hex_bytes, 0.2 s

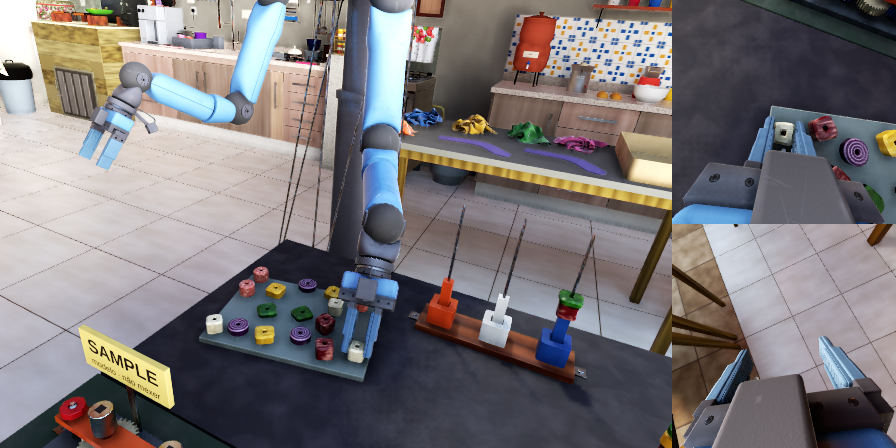R -571 348 1021, -38 82 -43, -75 0 67, 94. L 67 502 566, -18 77 -61, -96 0 28, 27. Base. Camera 536, 3 43 90, 100 -6 0

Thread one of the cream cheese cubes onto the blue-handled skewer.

8008008008008008000008987F4749800800800BC7800800800
